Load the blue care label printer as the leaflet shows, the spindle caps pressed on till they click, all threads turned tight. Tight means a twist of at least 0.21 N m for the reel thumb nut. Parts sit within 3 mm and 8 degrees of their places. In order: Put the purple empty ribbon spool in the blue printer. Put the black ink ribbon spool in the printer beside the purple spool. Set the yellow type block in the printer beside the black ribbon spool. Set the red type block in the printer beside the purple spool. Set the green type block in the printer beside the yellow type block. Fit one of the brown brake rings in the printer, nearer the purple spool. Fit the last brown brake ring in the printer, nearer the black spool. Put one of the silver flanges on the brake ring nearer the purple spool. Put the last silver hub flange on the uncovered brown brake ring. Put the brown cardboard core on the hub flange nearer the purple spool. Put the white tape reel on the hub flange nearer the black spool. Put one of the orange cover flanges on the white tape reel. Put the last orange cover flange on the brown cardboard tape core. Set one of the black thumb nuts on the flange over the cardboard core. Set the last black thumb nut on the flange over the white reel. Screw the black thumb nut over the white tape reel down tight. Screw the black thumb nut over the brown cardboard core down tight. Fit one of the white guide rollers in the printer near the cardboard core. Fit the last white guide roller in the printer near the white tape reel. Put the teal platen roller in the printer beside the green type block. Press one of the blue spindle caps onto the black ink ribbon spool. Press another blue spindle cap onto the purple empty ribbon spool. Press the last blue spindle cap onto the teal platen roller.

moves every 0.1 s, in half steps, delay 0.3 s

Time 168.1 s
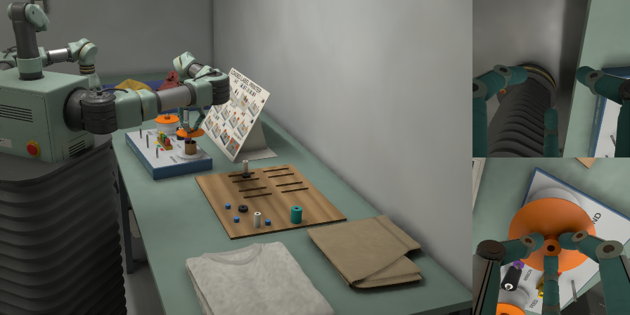C523 R462675725503600503407504464019t500482646i515509645m486508646e488618658 L357676783500600500563500578061t500539646i533481646m466481646e300619741

R501510498i491492495
hold
hold
hold
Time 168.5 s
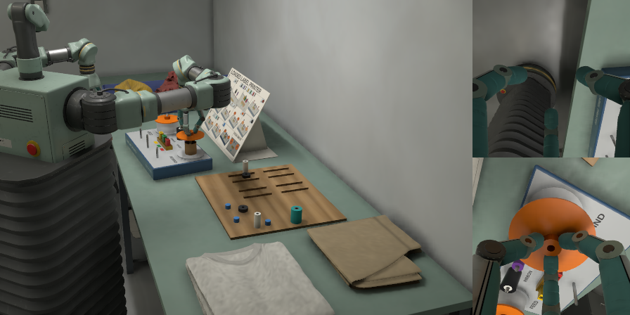C523 R462678726503600505407504464019t500482646i515509645m486508646e488620658 L357676783500600500563500578061t500539646i533481646m466481646e300619741

hold
R499516498
R499530498
R499534498
R499524498
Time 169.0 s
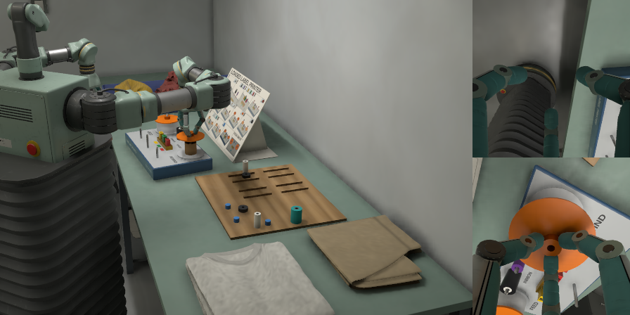C523 R462679726503600505407504464019t500482646i515509646m486508646e488620658 L357676783500600500563500578061t500539646i533481646m466481646e300619741

hold
hold
hold
hold
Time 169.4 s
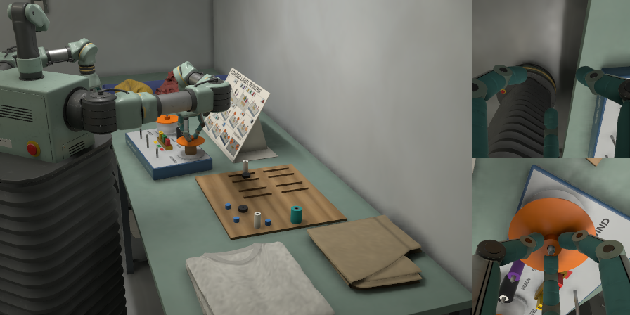C523 R462683726503600505407504465019t500482646i515509646m486508646e488623658 L357676783500600500563500578061t500539646i533481646m466481646e300619741

R501498498t500506498i495496498m506495498 L499492498500498500500
Rt500501500i499500500m501500500 L499488498500494500500
R501490498t500499500i501501500m499501500 L499486498500492500500
R499478496t500497499i502501499m498501499 L499488496500490500500
R499458498t500496499i503501499m497501499
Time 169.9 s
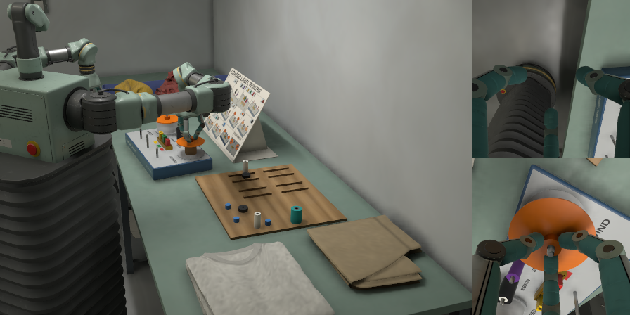C523 R462684726503600505407504464020t500482647i516509646m485508647e488624658 L357676783500600500563500578061t500539646i533481646m466481646e300619741

R499444498t500492500i507504500m491505500
R501444498495500503500t500485500i515508501m485509500 L499496498
R501454498490500506500t500485500i514508501m485509500
R501472498t500489500
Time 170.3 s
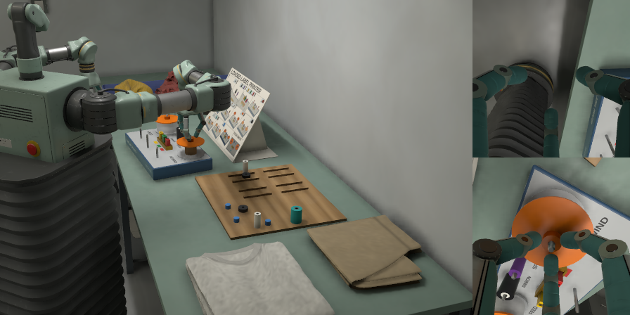C523 R462681726503600505407504465026t500478646i518511645m483510646e488622657 L357674783500600500559500581061t500539646i533481646m466481646e300618741

R498484499493500504500
Ri502501500
R499496498
hold
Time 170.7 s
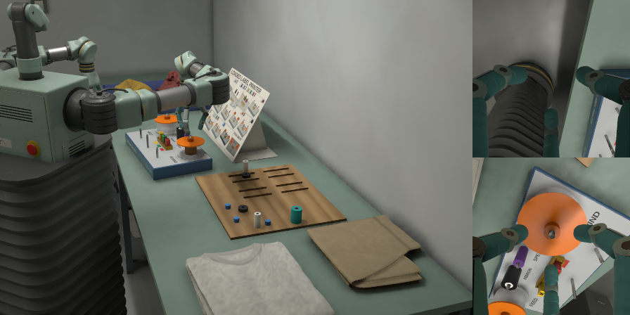C523 R462674725501600501407501464059t500462646i532519646m468519646e488617659 L357674783500600500559500581061t500539646i533481646m466481646e300618741

hold
B500500498
B500501491
B501501482
B502502471
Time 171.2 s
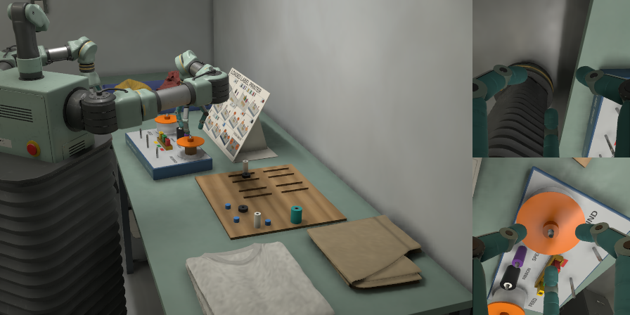C523 R462674725500600500407500464062t500461647i533519646m467519646e487617659 L357674783500600500559500581061t500539646i533481646m466481646e300618741

B502502461
B502503451
B503504443
B503505436
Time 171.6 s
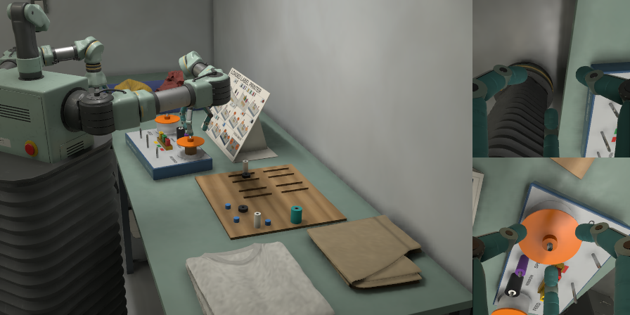C523 R466674721500600500405500469062t500461647i533519646m467519646e488617654 L363674783500600500562500578061t500539646i533481646m466481646e305618744

B503505429
B504505423
B505505418
B505505414
